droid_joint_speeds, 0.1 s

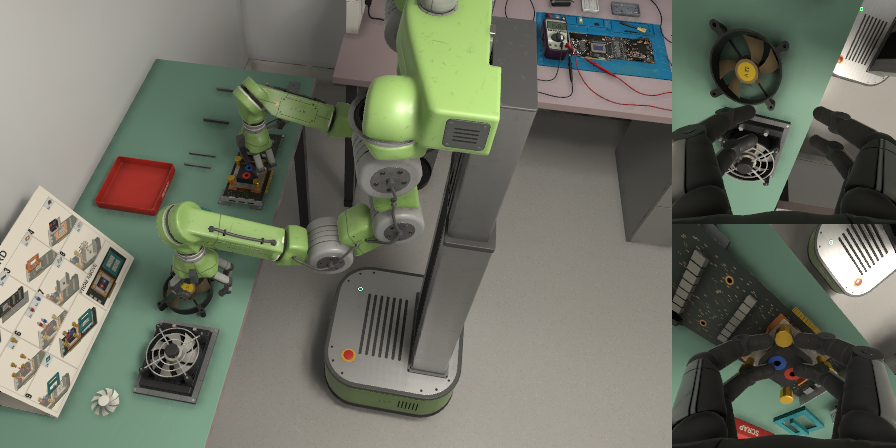R joints -7 -12 36 85 132 135 3, 459 -140 41, 5 4 -100, -70 71 -1, 20, tips 18 -18 131, 18 18 131, -18 18 131, -18 -18 131. L joints 15 -10 50 79 105 165 104, 458 298 115, 0 0 -100, -97 -24 0, 61, tips 18 38 141, 18 -38 140, -18 -39 140, -18 39 140. Torso joints 740. Base. Camera 43 892 1295, 11 -57 -82, -98 -18 0

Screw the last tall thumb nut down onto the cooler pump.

[0.00, -0.20, 0.37, -0.24, 0.02, 0.08, -2.17, 0.84, 0.000, 0.000, 0.000, 0.000, 0.000, 0.000, 0.000, 0.000, 0.000, 0.000, 0.000, 0.000, 0.00, 0.00, 0.00, 0.00, 0.00, 0.00, 0.00, 0.51, 0.000, 0.000, 0.000, 0.000, 0.000, 0.000, 0.000, 0.000, 0.000, 0.000, 0.000, 0.000, 0.000, 0.000, 0.000, 0.00]
